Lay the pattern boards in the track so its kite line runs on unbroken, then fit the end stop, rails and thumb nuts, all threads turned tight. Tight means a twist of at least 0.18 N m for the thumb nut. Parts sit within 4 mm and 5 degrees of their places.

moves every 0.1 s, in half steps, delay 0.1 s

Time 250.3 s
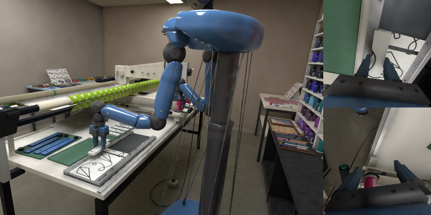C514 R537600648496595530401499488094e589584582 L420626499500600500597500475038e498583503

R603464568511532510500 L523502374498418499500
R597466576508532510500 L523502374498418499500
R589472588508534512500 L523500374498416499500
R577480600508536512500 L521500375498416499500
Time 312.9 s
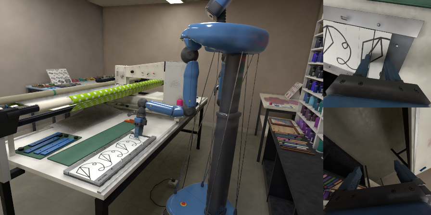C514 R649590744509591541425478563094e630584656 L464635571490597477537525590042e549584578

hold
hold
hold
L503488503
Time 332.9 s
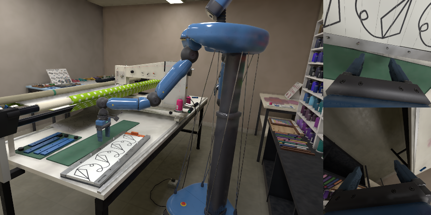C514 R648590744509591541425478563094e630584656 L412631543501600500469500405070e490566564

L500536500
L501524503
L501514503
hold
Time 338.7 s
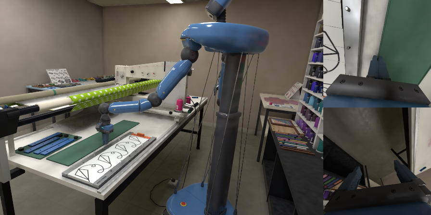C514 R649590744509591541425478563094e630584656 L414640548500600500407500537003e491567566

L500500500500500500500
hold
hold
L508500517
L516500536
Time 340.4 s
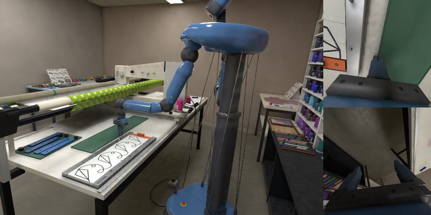C514 R648590744509591541425478563094e630584656 L432640587499600499407500537003e511579581

L528498564503504499500
L526498563
L527498561
L528498564
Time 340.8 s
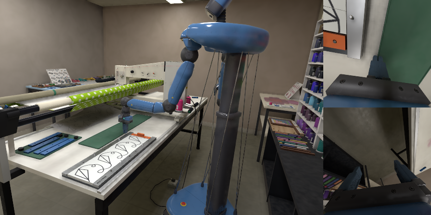C514 R648590744509591542425478563094e630584656 L438640600499600499407500537003e516580584

L528498564503504499500
L528498564
L528498564
L527498561
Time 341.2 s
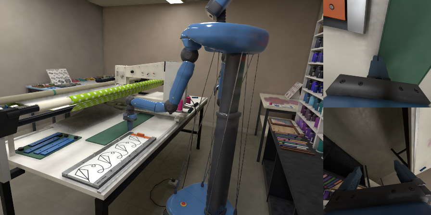C514 R648590744509591542425478563094e630584656 L445640616500600499407500537003e520581588

L523498550
L515498538503504499511
L508498521503504499500
L502498510
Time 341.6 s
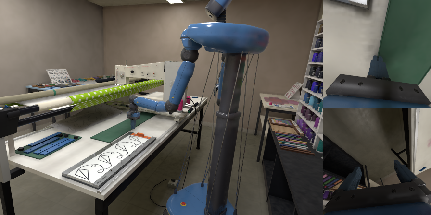C514 R648590744509591541425478563094e630584656 L449640624500600499408500538010e521581590

hold
L501496498
L499476497
L499454497
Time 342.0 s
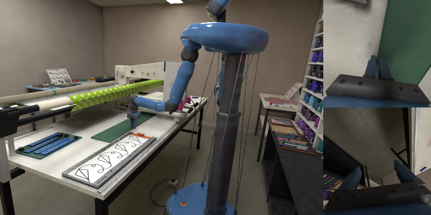C514 R649590744509591541425478563094e630584656 L449639624500600500408500539014e521581590

L500446500
L500450500
L500468500
L500486500
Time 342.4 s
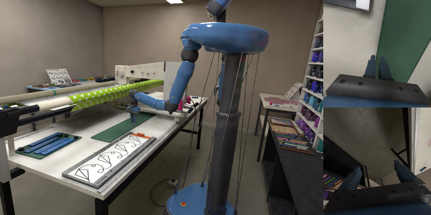C514 R649590744509591541425478563094e630584656 L448628624500600500408500539014e520581590

L500494500
hold
hold
R509514485495504502500
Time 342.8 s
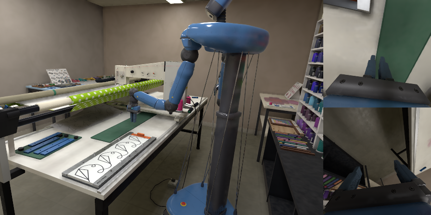C514 R648590744509591541425478563094e630584656 L448627624500600500408500539014e520581590

R520534465489510506500
R534558445482516511500
R545576426474520512500
R549584417470524513500
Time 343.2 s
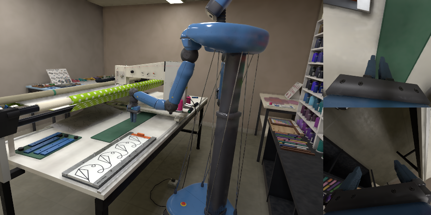C514 R654600735506595531433481571094e630584652 L448627624500600500408500539014e520581590

R549584414470526513500
R546578420472524509500
R542570429473520505500
R531552448480514504500
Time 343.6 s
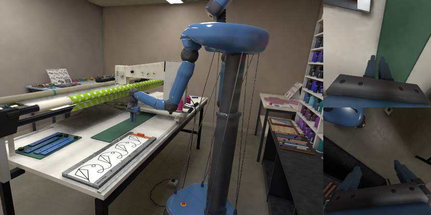C514 R665618717501600508448494585094e628584645 L448627624500600500408500539014e520581590

R520530467488510503500
R509514485
hold
hold
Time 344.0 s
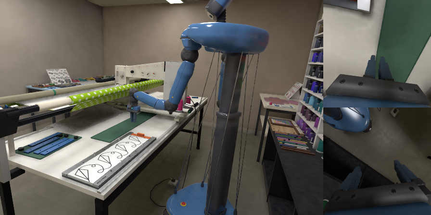C514 R668624710499600500454499589094e627584644 L448627624500600500408500539014e520581590

hold
hold
hold
B499502501
B498507502
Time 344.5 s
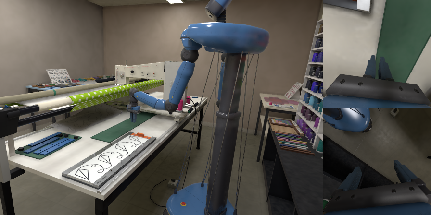C514 R668624710500600500454500589094e627584644 L448627624500600500408500539014e520581590

B496513504
B495518505
B494522507
B493527508
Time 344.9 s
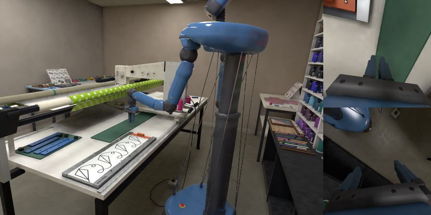C514 R663624706500600500452500588094e624584640 L445627617500600500407500538014e517581585

B491531510
B490534511
B489538512
B488541513
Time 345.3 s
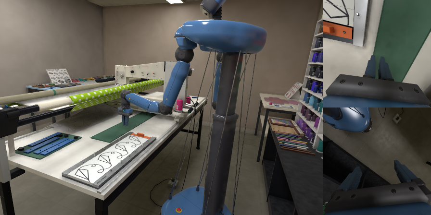C514 R651624696500600500450500586094e614584630 L435627600500600500406500535014e509581571

B487544514
B486546514
B485549515
B485550516
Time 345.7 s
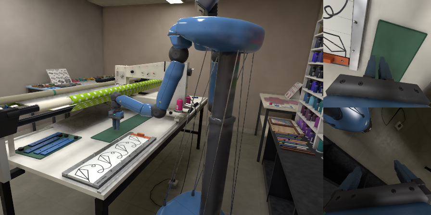C514 R634624681500600500446500584094e601584614 L423627576500600500405500531014e499581551

B485551516
B485551516
B485551516
B485550516
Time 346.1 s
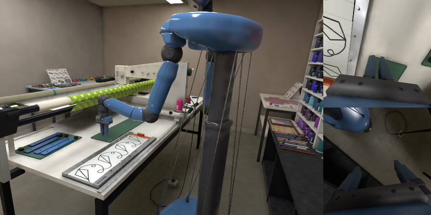C514 R614624661500600500441499581094e583584589 L409627544500600500403500525014e485581520

B485549516
B486548515
B487546514
B487543513
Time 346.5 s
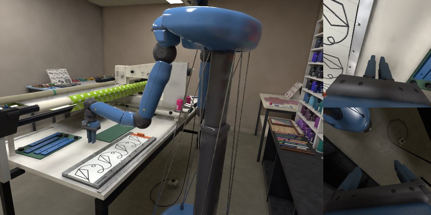C514 R600624645500600500438499578094e574584575 L401627519500600500402500521014e478581502

B488540513
B489537512
B491533511
B492529509
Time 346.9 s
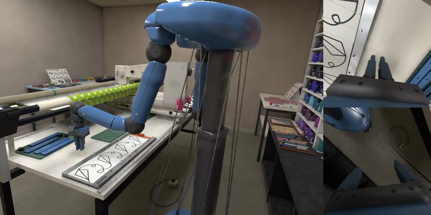C514 R588624630500600501435499576094e564584558 L393627497500600500402500518014e471581482

B493525508
R501500503498500499500 B494521506
B495516505
B497511503
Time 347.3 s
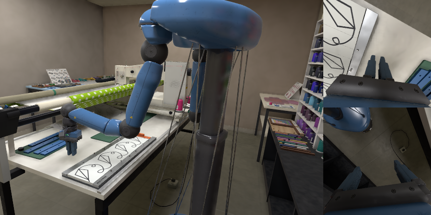C514 R581624621500600500433500574094e558584548 L389627483500600500401500515014e467581469

B498506502
hold
hold
hold
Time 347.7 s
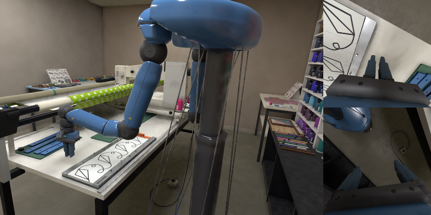C514 R579624619500600500433500574094e556584545 L388627480500600500401500515014e466581465

hold
hold
hold
L497498512502486505540
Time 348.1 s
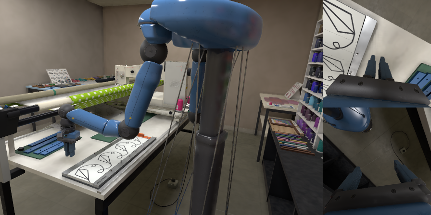C514 R579624619500600500433500574094e556584545 L388627481500600500401500515014e466581465

L493498530506470511540
L488496550509452518540
L481494564514438522540
L481494570520432524540
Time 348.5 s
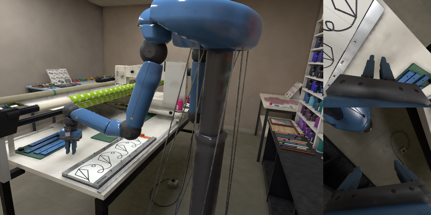C514 R579624619500600500433500574094e556584545 L386626489489599504401490486027e468581466

L480494572524428524540
L479494570529430522532
L479494570532432521500
L481494570535432519500
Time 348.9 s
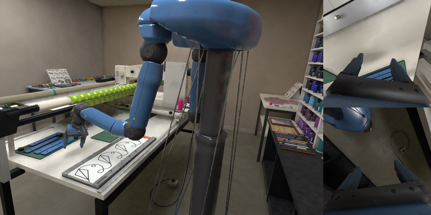C514 R579624619500600500433500574094e556584545 L382625504468594511426482436080e473582468

L476494570538436518500
L456500566533448515500
L437508559528462511500
L429514544517480506500
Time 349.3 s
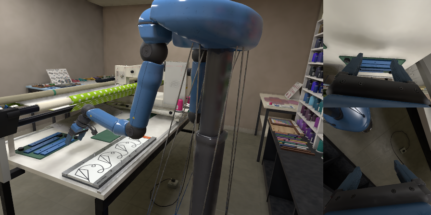C514 R580624619500600500433500574094e556584545 L374625520451585516462496407080e474582470

L429518529505492503500
L430518523
L431518521
L431518521
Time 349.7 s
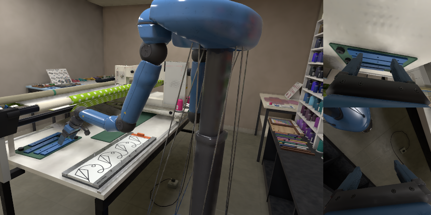C514 R579624619500600500433500574094e556584545 L356629528448584517469500405080e457576479

L433516520
L444514516
L459510512
L477506507
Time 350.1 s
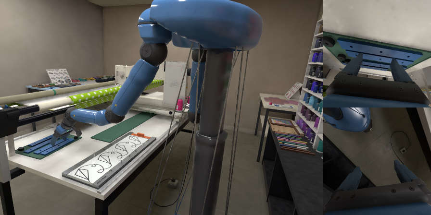C514 R579624619500600500433500574094e556584545 L345633531448584517469500405080e446569484

L488502501
hold
hold
L500498500
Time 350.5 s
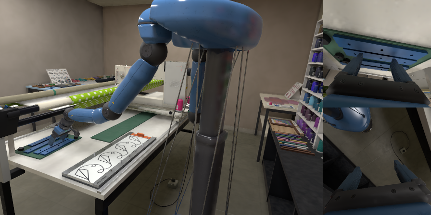C514 R579624619500600500433500574094e556584545 L343633532448584517468500405080e442565486

hold
hold
L496508505
L493514506501500498500
L496514505
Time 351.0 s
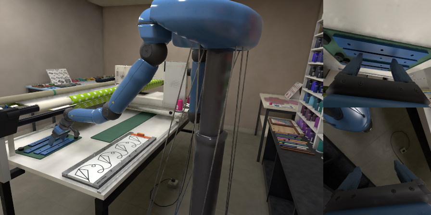C514 R579624619500600500433500574094e556584545 L342634532448584517468500405080e441565487

L500512500
L505510498
L508504497
L513504495
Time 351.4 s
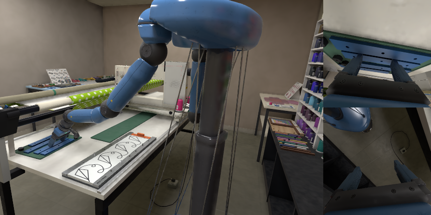C514 R579624619500600500433500574094e556584545 L342637533449584517468500405080e440563487

L521504492
L533504487
L544504481498502499500
L553504476
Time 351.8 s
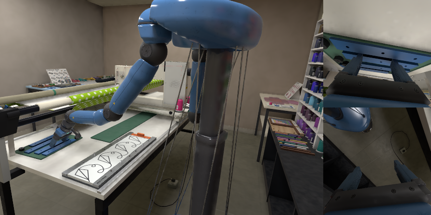C514 R579624619500600500433500574094e556584545 L345636532448584518468500405080e445568485

L558504474501504498500
L560504475
L558504474499502497500
L557504476498504499500
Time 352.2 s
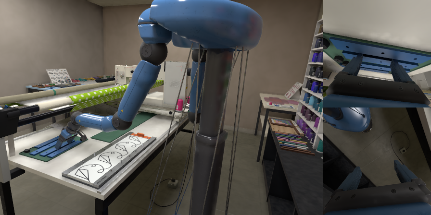C514 R579624619500600500433500574094e556584545 L357636526448583519466501406080e457576478

L558504474498504499500
L560504475
L558504474499502497500
L558504474499504497500
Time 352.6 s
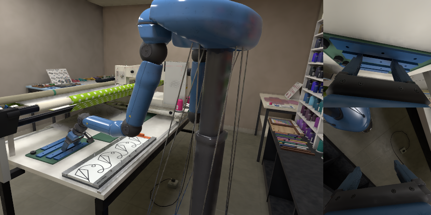C514 R579624619500600500433500574094e556584545 L369636521449583520464500407080e470581472

L558504474
L556504475499502497500
L552504478501502498500
L549504481500502500500
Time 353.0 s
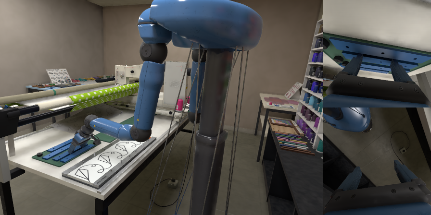C514 R579624619500600500433500574094e556584545 L381636516450584521462500407080e481584466

L546504482
L541504484
L533504487
L522504490
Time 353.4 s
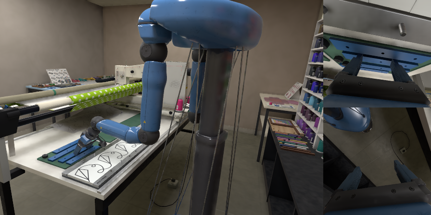C514 R579624619500600500433500574094e556584545 L390636512449583522462500408080e491584461

L514504493
hold
hold
hold
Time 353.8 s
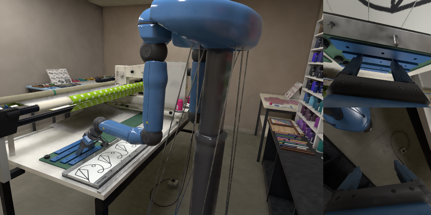C514 R579624619500600500433500574094e556584545 L393636511449583522462500408080e493584460

L503488497
L501472498497502497500
L497450501490514498500
L496442500480528495500
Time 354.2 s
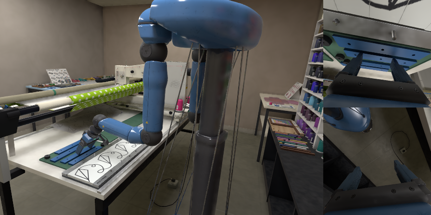C514 R579624619500600500433500574094e556584545 L393632510451584521460499409080e493584460

L499464497469544490500
L507490494461560489500
L510502492462568487500
L510504492465570486460
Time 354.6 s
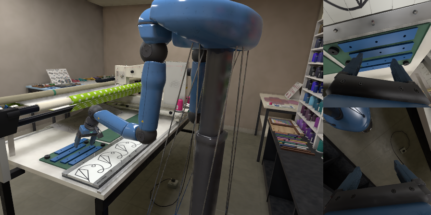C514 R579624619500600500433500574094e556584545 L394626510464592516428483433080e487584463

L513502491468572483500
L513502491471572482500
L510500492474574481500
L510502492478574481500
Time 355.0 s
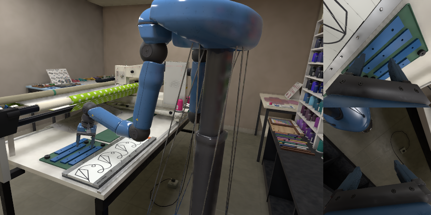C514 R579624619500600500433500574094e556584545 L397627508483598508402484486059e478583467

L510510492483568479500
L510520492487558481500
L507528494492538488500
L503534497498518495500
